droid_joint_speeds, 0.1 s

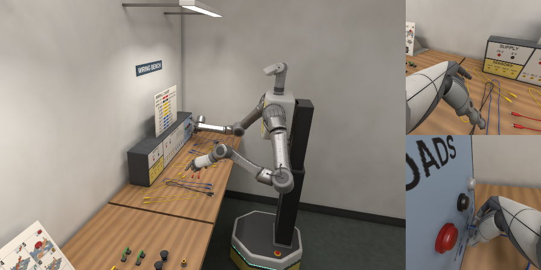R joints 33 15 -5 64 -17 -74 119, 772 -423 55, 56 10 -82, -7 -98 -17, 2, tips 17 37 122, 19 63 124, 7 48 68, -11 47 60. L joints -17 53 -2 136 26 -57 85, 486 394 184, 34 -49 -80, -82 -57 0, 73, tips 9 10 133, 17 -112 134, 7 -47 81, -10 -44 71. Torso joints 804. Base. Camera 134 1687 932, 22 -90 -37, -97 -25 2

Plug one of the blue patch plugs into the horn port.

[0.00, 0.00, 0.00, 0.00, 0.00, 0.00, 0.00, 0.88, -0.001, -0.036, 0.001, 0.000, 0.047, -0.009, 0.000, -0.017, 0.054, 0.005, -0.017, 0.046, 0.00, 0.00, 0.00, 0.00, 0.00, 0.00, 0.00, 0.29, 0.000, 0.000, 0.000, 0.000, 0.000, 0.000, 0.000, 0.000, 0.000, 0.000, 0.000, 0.000, 0.000, 0.000, 0.000, 0.00]
